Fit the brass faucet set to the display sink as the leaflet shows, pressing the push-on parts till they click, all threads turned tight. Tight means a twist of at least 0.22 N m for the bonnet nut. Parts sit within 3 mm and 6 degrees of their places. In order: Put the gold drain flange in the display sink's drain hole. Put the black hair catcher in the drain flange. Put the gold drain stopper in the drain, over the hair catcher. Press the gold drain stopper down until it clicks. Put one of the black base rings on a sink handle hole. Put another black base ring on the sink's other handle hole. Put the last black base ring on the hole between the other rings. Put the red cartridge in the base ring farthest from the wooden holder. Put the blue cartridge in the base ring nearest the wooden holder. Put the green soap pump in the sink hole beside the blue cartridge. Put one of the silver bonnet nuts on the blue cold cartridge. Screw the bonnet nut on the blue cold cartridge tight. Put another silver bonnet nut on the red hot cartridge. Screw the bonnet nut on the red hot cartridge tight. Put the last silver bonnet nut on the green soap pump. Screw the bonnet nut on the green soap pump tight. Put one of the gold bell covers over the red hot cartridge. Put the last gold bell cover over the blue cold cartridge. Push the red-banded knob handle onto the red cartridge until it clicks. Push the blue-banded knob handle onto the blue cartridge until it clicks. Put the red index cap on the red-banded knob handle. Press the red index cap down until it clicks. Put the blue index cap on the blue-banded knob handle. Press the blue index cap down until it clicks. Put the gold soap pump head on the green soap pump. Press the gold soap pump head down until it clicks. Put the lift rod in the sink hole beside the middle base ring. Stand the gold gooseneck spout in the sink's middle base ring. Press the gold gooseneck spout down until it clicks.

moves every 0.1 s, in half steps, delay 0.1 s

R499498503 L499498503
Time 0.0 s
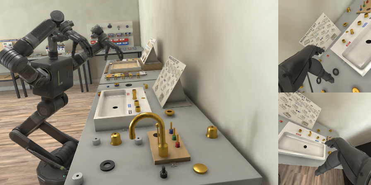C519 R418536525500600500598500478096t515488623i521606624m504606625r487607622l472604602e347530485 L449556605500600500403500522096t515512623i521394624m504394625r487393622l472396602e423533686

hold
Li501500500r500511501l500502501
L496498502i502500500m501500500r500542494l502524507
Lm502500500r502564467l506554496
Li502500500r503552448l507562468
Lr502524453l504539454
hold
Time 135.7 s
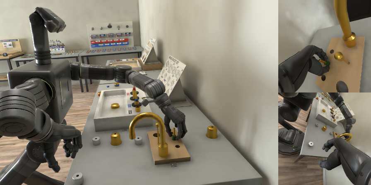C519 R441584362501600501530499595042t515518624i524576625m506576625r490540566l478539560e365559335 L530618441501600499423501564022t515472624i524435625m506435625r490460566l479461560e472566525

Lt500497500i500504500m500505500
Lt500497500i500504500m500505500
Lt500497500i500504500m500505500
Lt500501500i500504500m500503500
Li500505500m500499500
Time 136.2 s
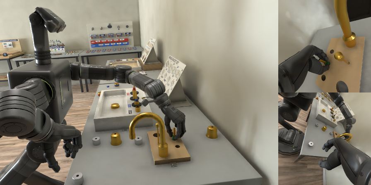C519 R441584362501600501530499595042t515518624i524576625m506576625r490540566l478539560e365559335 L530618441501600499423501564013t515469624i524441625m506441626r490460566l479461560e472565525

Lt500495499i499501500m500503499l500500499
Lt501484496i499504498m500507497r500500498l500499498
Lt502479494i498506497m500510496r500500497l501500497
Lt502482494l501500497
Lt501482494i498509497r500500497l501500497
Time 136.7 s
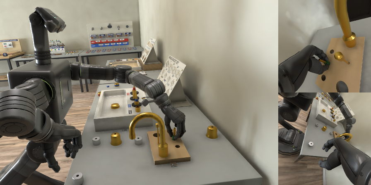C519 R441584362501600501530499595042t515518624i524576625m506576625r490540566l478539560e365559335 L530618441501600499423501564010t515467624i524442625m507442626r490460564l479461558e472565525

Lt501483494m499510495r500500497
L500496500l500500498
L501484502r500500497l500500498
L499470503
L499462503m499510496r500499497l500499498
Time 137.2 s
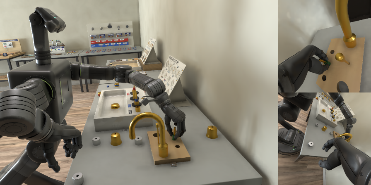C519 R441584362500600501530499595042t515518624i524576625m506576625r490540566l478539560e365559335 L530616441501600499423501564010t515467624i523442625m506442625r491460560l479461554e472565525

L497460504
L487456518e502470520
L473450535r499499499l500499499
L457448555499500498500
L445450571t501480493m500511495r499499499l500499499
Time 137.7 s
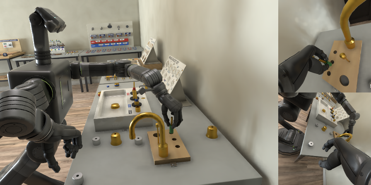C519 R442584362500600501530499595042t515518624i524576625m506576625r490540566l478539560e365559335 L527605445501600499423501564009t515467624i523442625m506442626r490459557l479459552e472559531

L438454582t502478492i498511496m500512494r500499499l500499499
L434458584500500500500t502476490i498512495m499513493
L433462582498500501500r500499499e463478591
L433464582498500501500e456478590
L434466584500500500500e452482583
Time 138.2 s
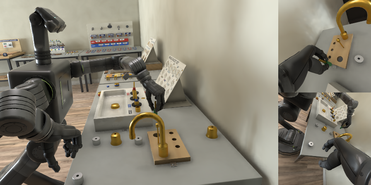C519 R441584362501600501530499595042t515518624i524576625m506576625r490540566l478539560e365559335 L510594466503600498423503564009t516466624i523442625m505443625r490458556l478458551e465554555

L435468586500500500500e445488583
L438474582e439490581
L443480575498500501500e440494569
L453492560e449498553
L468502542
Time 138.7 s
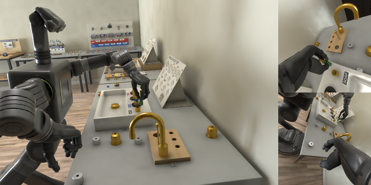C519 R441584362501600501530499595042t515518624i524576625m506576625r490540566l478539560e365559335 L494587486504600497423505564009t516466624i524442625m505443625r490457556l478458551e450550576

L484508525500502500500t501480493i498511496m500511495
L492510514t500484495i499509497m500509496
L497508506
L500506504i498508497
L502504504
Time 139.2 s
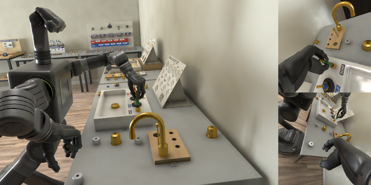C519 R441584362501600501530499595042t515518624i524576625m506576625r490540566l478539560e365559335 L490589490504600497424505564009t515467624i524443625m505443625r490457556l478458551e444552582

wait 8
L501500502
hold
hold
L501502502
L503506501501500502500
L502510499504500503500
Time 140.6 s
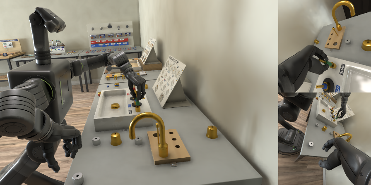C519 R441584362501600501530499595042t515518624i524576625m506576625r490540566l478539560e365559335 L490590491504600497424505564009t514467624i523442625m505443625r490457556l478458551e444552582

L500510500505500504500
L500508500
L501506502
L502506504
L502506504
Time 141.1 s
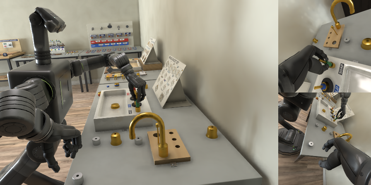C519 R441584362501600501530499595042t515518624i524576625m506576625r490540566l478539560e365559335 L490592490502600500424501564009t514467624i523442625m505443625r490457556l478458551e446553581

L501508502
L501510502
L501510502
L501510502
L501510502
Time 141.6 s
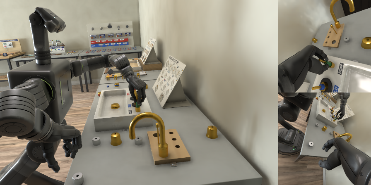C519 R441584362501600501530499595042t515518624i524576625m506576625r490540566l478539560e365559335 L491595490502600500424501564009t514467624i523442625m505443625r490457556l478458551e446554581

L501512502
L501512502
L501512502
L501510502
L501510502
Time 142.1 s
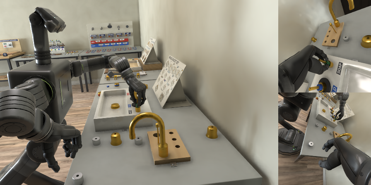C519 R441584362501600501530499595042t515518624i524576625m506576625r490540566l478539560e365559335 L490598490501600500424501564009t514467624i523442625m505443625r490457556l478458551e446556581

L501508502
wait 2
Lt502480493i498509497m501510496
hold
Lt503479492i498510496m500510495
Lt503477491i498511495m499512494
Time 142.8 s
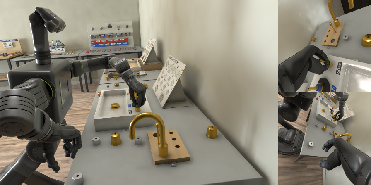C519 R441584362501600501530499595042t515518624i524576625m506576625r490540566l478539560e365559335 L491599490502600500423502564009t515467624i523442625m507443626r490457556l478458551e445556581

Lt503475490i498512495
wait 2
Lt501487496i499506498m500506497
Lt500501500i499500500m500501500
Li500499500m500499500
Lt500501500i500498500m500498500
Lt500501500i500498500m500497500
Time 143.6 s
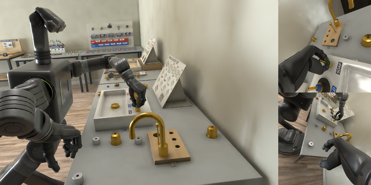C519 R441584362501600501530499595042t515518624i524576625m506576625r490540566l478539560e365559335 L491599490502600500423502564012t515469624i524442625m506442626r490457556l478458551e445556581

Lt500502500i500497500m500497500
Lt500505500i500495500m500492500r500500503l501502502
Li500495500m500491500r500501504l501502503
Lt500501500m500492500r500502507l501502506
Lm500499500l500501505
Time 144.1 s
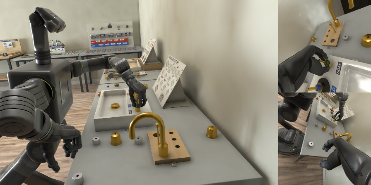C519 R441584362501600501530499595042t515518624i524576625m506576625r490540566l478539560e365559335 L490599490502600500424502564024t514474624i524436625m506433625r490458559l479460553e445556581

L502488504r500500504l500501503
L501466502r500500502l500500502
L501446502m500501500r500500502l500500502
L501434502e503462496
L501432493r500500502e509458488
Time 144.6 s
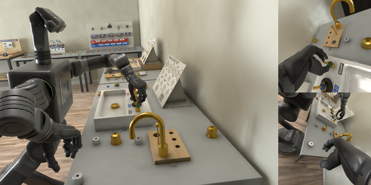C519 R441584362501600501530499595042t515518624i524576625m506576625r490540566l478539560e365559335 L490592490502600499423502564023t515472624i524435625m506433625r490459565l478461559e446554581

L501432477500504500500r500501501
L500456450500510500500t500506500i500494500m500495500
L501498422500514500500t500510500i500490500m500491500
L502534403501514502500
L501554402499514503500e557516425
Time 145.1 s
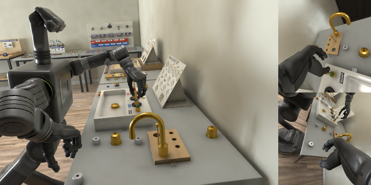C519 R441584362501600501530499595042t515518624i524576625m506576625r490540566l478539560e365559335 L490583477502600500428501570036t514479624i524428625m506428625r490460566l478461559e453546573

L499560407498512501500
L500566411499512498500
L500568416499514498500
L500570420498514501500
L500562436498510501500
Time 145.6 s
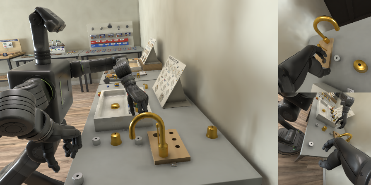C519 R441584362501600501530499595042t515518624i524576625m506576625r490540566l478539560e365559335 L490599453501600500437500578042t514482624i524425625m506425625r490460566l478461559e466554553

L499548457499508498500
L501534477499506498500
L500522488
L500514496
L500508500500502500500
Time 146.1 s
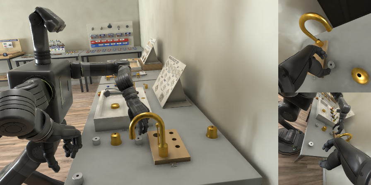C519 R441584362501600501530499595042t515518624i524576625m506576625r490540566l478539560e365559335 L490610444501600500442501581042t514482624i524425625m506425625r490460566l478461559e469561543

L501506502
hold
hold
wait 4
L500516500
L500534500e499516498
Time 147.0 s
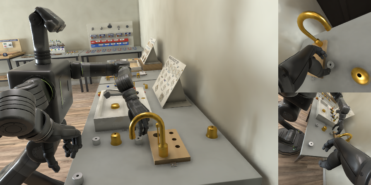C519 R441584362501600501530499595042t515518624i524576625m506576625r490540566l478539560e365559335 L490611444501600500443501582042t514482624i524425625m506425625r490460566l478461559e469562543

L498544501e499522498
L501540502e497522499
L499532503e497520499
L501520502e497512499
L501512502e499506498
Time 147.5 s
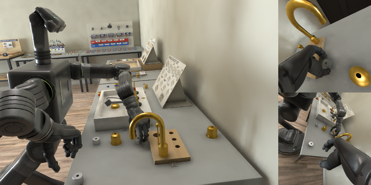C519 R441584362501600501530499595042t515518624i524576625m506576625r490540566l478539560e365559335 L490621444500600500443501582042t514482624i524425625m506425625r490460566l478461559e468567543

hold
hold
Lt501496500i500502500m500503500
Lt501494500i500504500m500505500
Li500504500
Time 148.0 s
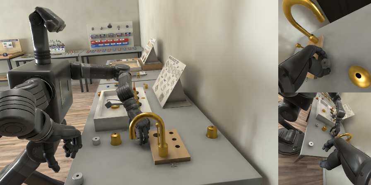C519 R441584362501600501530499595042t515518624i524576625m506576625r490540566l478539560e365559335 L490622444501600500443501582039t515480624i524426625m506426625r490460566l478461559e468568543

Lt500495500i500504500m500505500
Lt500496500i500504500m500505500
Lt500501500i500504500m501500500
Li500504500m500499500
Lt500497499i499500500m500502499
Lt501485497i499504499m500507498r500499499l501500499
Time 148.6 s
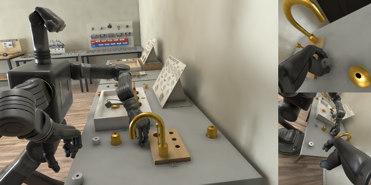C519 R441584362501600501530499595042t515518624i524576625m506576625r490540566l478539560e365559335 L490622444501600500443501582032t515478625i524432625m506430626r490460566l478461559e468568543

Lt502477494i499507498m500511497r500500497l501500497
Lt501481495m500509497
Lt501480495i499509498m499511497r500500497
L499494503m499511496r500500497l501499498
L498478505500498500500t501480494i499510497l501499498
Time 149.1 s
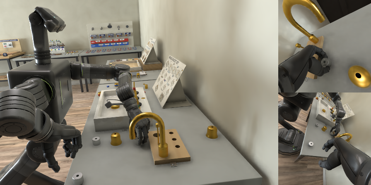C519 R441584362501600501530499595042t515518624i524576625m506576625r490540566l478539560e365559335 L490622444501600500443501582028t515475624i524432625m506431625r490460563l479461556e468568543

L495458512t501479494m500511496r500500497l500499498
L482440535500494500500m500512496r500500497l500500498
L470430557500492500500t502477492i498510497l500500498
L462430576500490500500t502474492i498512497m500514495r500499497l500499498
L458436582498492501500t503473490l500499498e469458572
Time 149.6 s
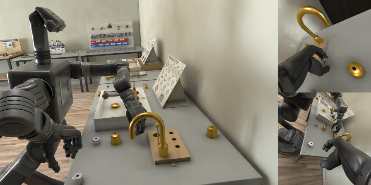C519 R441584362500600501530499595042t515518624i524576625m506576625r490540566l478539560e365559335 L487611450501600500439501579027t515474624i524432625m506431625r490460559l479460553e467562549

L458440587500492500500i498513496m500515494
L464442588501490502500r499499499l500499499
L475440591501490502500t502474491
L485438594501490502500
L500440596500492500500t502473491r500498499
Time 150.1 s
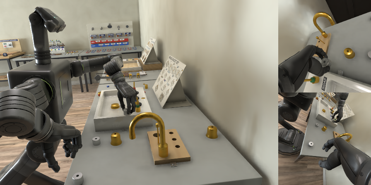C519 R441584362501600501530499595042t515518624i524576625m506576625r490540566l478539560e365559335 L477595472501600499433501574027t516474624i524432625m506431625r490459556l478458551e456553570

L512440594500492500500
L526442593501490502500e432472555
L535444590501490502500
L541450587501492502500
L540458581500492500500
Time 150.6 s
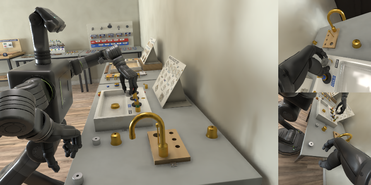C519 R441584362501600501530499595042t515518624i524576625m506576625r490540566l478539560e365559335 L481580496501600499427501568027t515474624i524432625m506432625r490457556l478458551e438546587

L532474567500494500500
L522490549500496500500
L514504529
L509508516500498500500
L506510506
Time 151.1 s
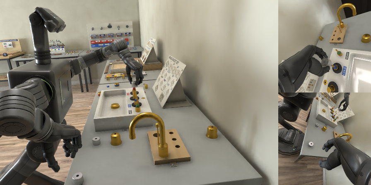C519 R441584362501600501530499595042t515518624i524576625m506576625r490540566l478539560e365559335 L488575511501600499424501565027t515474624i524432625m506432625r490457556l478458551e429547592

L504506503
L503504501
hold
hold
hold
